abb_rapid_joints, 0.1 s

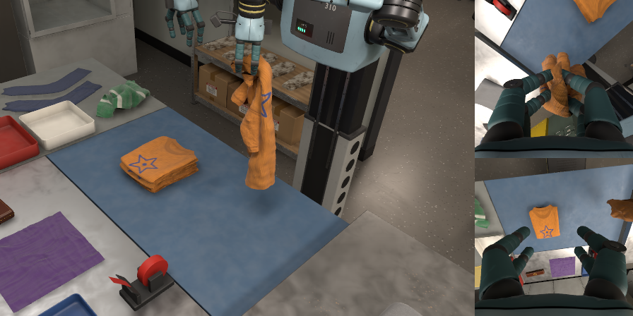R joints 128 66 -111 114 -65 96 143, 400 -260 476, -6 8 -100, 10 99 7, 69, tips 19 -43 131, 19 42 131, -19 42 131, -19 -42 131. L joints 123 20 -104 85 -60 91 -76, 467 45 510, 0 0 -100, -74 -67 0, 0, tips 19 10 128, 19 -6 127, -19 -9 129, -19 9 129. Torso joints 885. Base. Camera 1217 715 994, -59 -53 -60, -70 71 7
T_ROB_R: MoveAbsJ [128.0,66.0,-110.5,114.3,-65.3,96.2,143.0], vmax, fine, tool0;
T_ROB_R: g_MoveTo 68.6;
T_ROB_R: Set_thumb [18.6,-42.6,131.0];
T_ROB_R: Set_index [18.6,42.2,131.4];
T_ROB_R: Set_middle [-18.6,42.2,131.4];
T_ROB_R: Set_ring [-18.6,-42.2,131.4];
T_ROB_L: MoveAbsJ [122.5,20.0,-103.6,85.5,-59.8,90.7,-76.0], vmax, fine, tool0;
T_ROB_L: g_MoveTo 0.0;
T_ROB_L: Set_thumb [18.9,10.0,128.4];
T_ROB_L: Set_index [18.6,-6.0,127.1];
T_ROB_L: Set_middle [-18.6,-8.7,128.7];
T_ROB_L: Set_ring [-18.6,9.1,128.6];
Set_torso [885.2];
Set_base [0.0,0.0,0.0];

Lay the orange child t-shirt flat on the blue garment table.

T_ROB_R: MoveAbsJ [125.4,65.8,-110.8,110.9,-60.6,93.4,147.6], vmax, fine, tool0;
T_ROB_R: g_MoveTo 69.2;
T_ROB_R: Set_thumb [18.6,-42.0,131.0];
T_ROB_R: Set_index [18.6,42.5,131.4];
T_ROB_R: Set_middle [-18.6,42.5,131.4];
T_ROB_R: Set_ring [-18.6,-42.5,131.4];
T_ROB_L: MoveAbsJ [122.2,20.7,-103.1,85.9,-60.3,91.2,-79.9], vmax, fine, tool0;
T_ROB_L: Set_thumb [18.7,-13.0,114.5];
T_ROB_L: Set_index [18.6,24.9,104.1];
T_ROB_L: Set_middle [-18.6,26.0,102.7];
T_ROB_L: Set_ring [-18.6,-25.6,103.5];
Set_base [0.0,0.1,0.0];
